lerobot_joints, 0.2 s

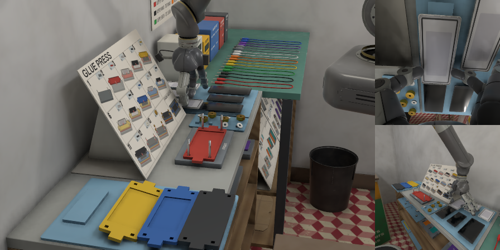R joints 6 55 -7 86 -1 47 41, 667 -113 28, 0 2 -100, 31 -95 -2, 56, tips 0 -40 161, 30 124 158, 0 39 163, -30 125 157. Torso joints 853. Base. Camera -162 1225 616, 49 -78 -39, -85 -52 -1
{"j1.pos": 6.0, "j2.pos": 54.7, "j3.pos": -7.3, "j4.pos": 85.9, "j5.pos": -1.3, "j6.pos": 47.1, "j7.pos": 40.8, "grip.pos": 37, "thumb_x.pos": 0.0, "thumb_y.pos": -40.5, "thumb_z.pos": 160.7, "index_x.pos": 30.3, "index_y.pos": 123.6, "index_z.pos": 158.0, "middle_x.pos": 0.0, "middle_y.pos": 38.8, "middle_z.pos": 163.0, "ring_x.pos": -30.3, "ring_y.pos": 124.9, "ring_z.pos": 156.6, "t1.pos": 852.9, "forward.pos": 0.0, "left.pos": 0.0, "turn_left.pos": 0.0}

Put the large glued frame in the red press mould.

{"j1.pos": 6.0, "j2.pos": 54.7, "j3.pos": -7.3, "j4.pos": 85.9, "j5.pos": -1.3, "j6.pos": 47.1, "j7.pos": 40.8, "grip.pos": 27, "thumb_x.pos": 0.0, "thumb_y.pos": -39.3, "thumb_z.pos": 166.3, "index_x.pos": 30.3, "index_y.pos": 118.6, "index_z.pos": 163.0, "middle_x.pos": 0.0, "middle_y.pos": 30.8, "middle_z.pos": 163.0, "ring_x.pos": -30.3, "ring_y.pos": 117.9, "ring_z.pos": 162.6, "t1.pos": 853.0, "forward.pos": -0.1, "left.pos": 0.0, "turn_left.pos": 0.0}
